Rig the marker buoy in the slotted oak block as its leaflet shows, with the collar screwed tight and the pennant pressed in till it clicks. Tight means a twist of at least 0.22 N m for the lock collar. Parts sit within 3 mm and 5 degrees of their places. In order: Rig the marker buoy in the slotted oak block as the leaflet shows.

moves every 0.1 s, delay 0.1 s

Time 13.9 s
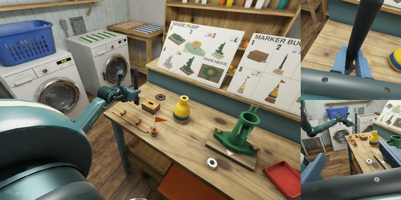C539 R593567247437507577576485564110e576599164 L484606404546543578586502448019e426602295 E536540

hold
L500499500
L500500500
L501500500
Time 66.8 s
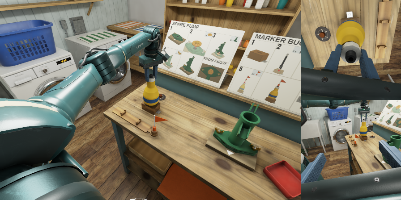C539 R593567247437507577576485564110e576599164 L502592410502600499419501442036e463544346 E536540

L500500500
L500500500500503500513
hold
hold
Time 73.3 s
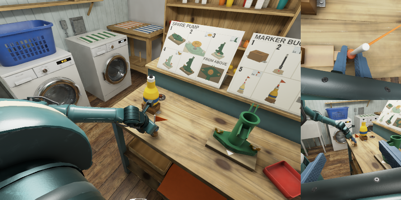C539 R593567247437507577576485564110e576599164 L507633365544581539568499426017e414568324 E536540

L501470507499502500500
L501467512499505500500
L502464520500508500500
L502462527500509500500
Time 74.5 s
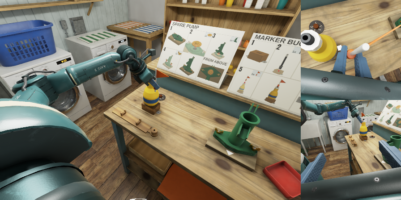C539 R593567247437507577576485564110e576599164 L508588393555581522538499408017e421556334 E536540

L495466536501511500500
L495469534501510500500
L495481526501507500500
L496494517501505500500
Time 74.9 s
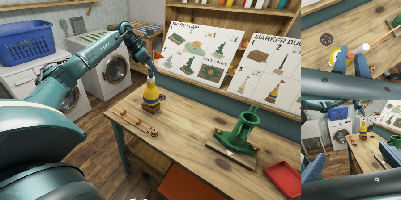C539 R593567247437507577576485564110e576599164 L506572409559580512521499402017e437550342 E536540

L498505508
L499508502
L500507500
hold
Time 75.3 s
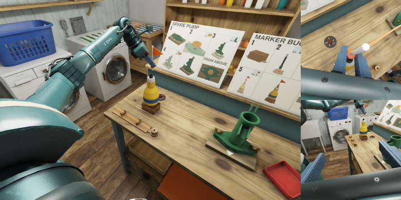C539 R593567247437507577576485564110e576599164 L505573412559580511518500402017e439550343 E536540

hold
hold
L499500499
L498501498
L497502497499500500500
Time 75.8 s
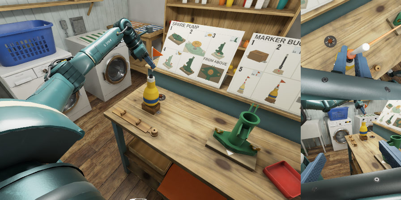C539 R593567247437507577576485564110e576599164 L505574412559580511518500402017e438551343 E536540

L496503496
L496505497
L497506498
L499506499
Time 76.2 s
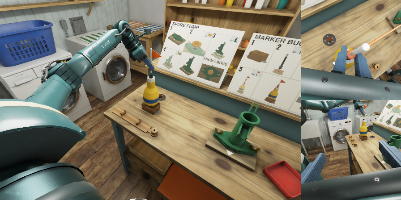C539 R593567247437507577576485564110e576599164 L503575411559580510518499402017e436551342 E536540

L500507499
L500507499
L500507500
L500506500
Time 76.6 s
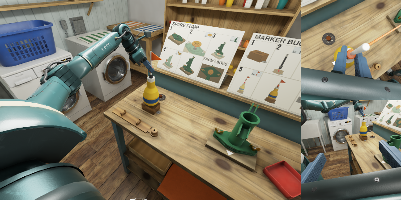C539 R593567247437507577576485564110e576599164 L503578411559580510518499402017e435553341 E536540

L501506500
hold
L500501500
hold
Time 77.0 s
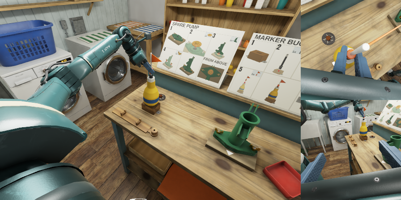C539 R593567247437507577576485564110e576599164 L503580411559580510518499402017e435553341 E536540

hold
L500501500
L500503500
L500506500
L500508500
L500509500
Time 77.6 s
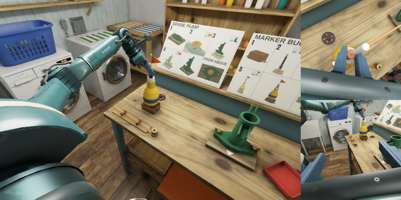C539 R593567247437507577576485564110e576599164 L503582411559580510518499402017e435554341 E536540

L500510500
L500514500
L500518500499500501500
L500521501
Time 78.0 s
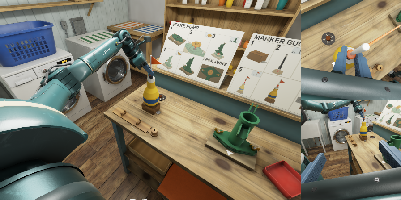C539 R593567247437507577576485564110e576599165 L504583411560579511518500402017e435555342 E536540

L500521501
L500520501
L500518500
L500513500
L500508501
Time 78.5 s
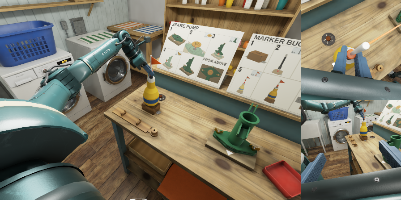C539 R593567247437507577576485564110e576599165 L504583411561579511518500402017e435555342 E536540

L500503501
L500498500
L499496499
L499494499
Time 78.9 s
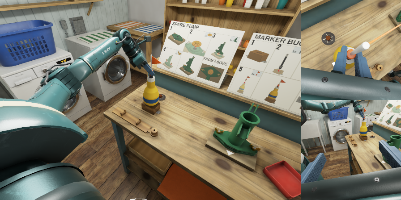C539 R593567247437507577576485564110e576599164 L504582411559580510518499402017e435554341 E536540

hold
hold
hold
L499500500
L499502500
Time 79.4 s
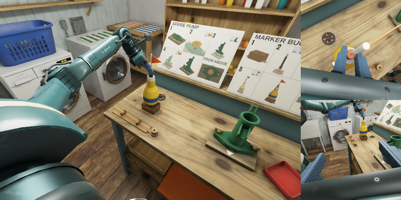C539 R593567247437507577576485564110e576599164 L503581411559580510518499402017e435554341 E536540

L500503499
L500503499500500501512
hold
hold
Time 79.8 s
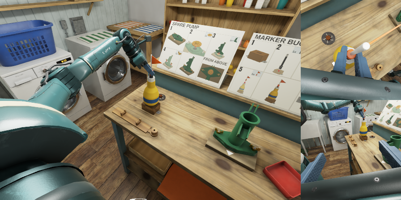C539 R593567247437507577576485564110e576599164 L504582411559580510518499402024e435554341 E536540

L500501500
L499501500499500500522
L493500499
L485499497
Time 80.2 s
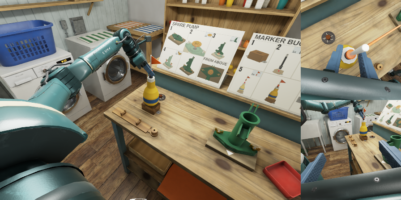C539 R593567247437507577576485564110e576599164 L503583411559580510518499402037e435554341 E536540

L474498495
L466498494
L462497493
L462497493500500500500
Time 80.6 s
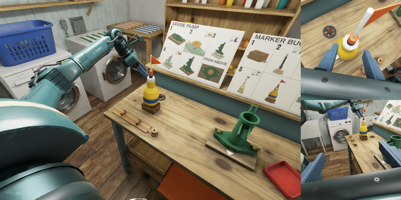C539 R593567247437507577576485564110e576599164 L491582408559580510518499402051e424553337 E536540

L464497494
L468497494
L477498495
L486499497
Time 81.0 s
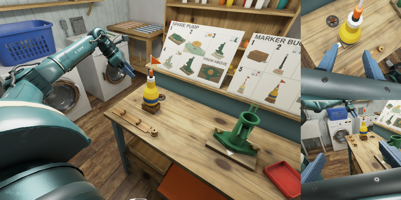C539 R593567247437507577576485564110e576599164 L477580406559580510519499402051e415550332 E536540

L494500499
L497500500
hold
L500500500
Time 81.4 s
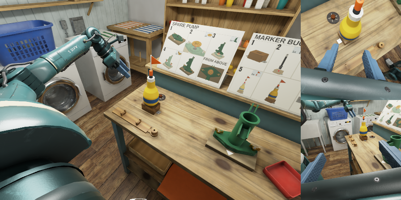C539 R593567247437507577576485564110e576599164 L474580405559580510518499402051e414550331 E536540

hold
hold
hold
hold
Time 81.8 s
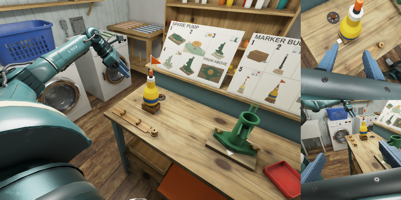C539 R593567247437507577576485564110e576599164 L474580405559580510518499402051e414550331 E536540

hold
hold
hold
hold
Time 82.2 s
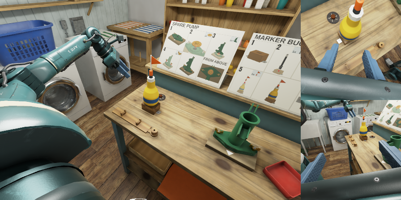C539 R593567247437507577576485564110e576599164 L474580405559580510518499402051e414550331 E536540

done
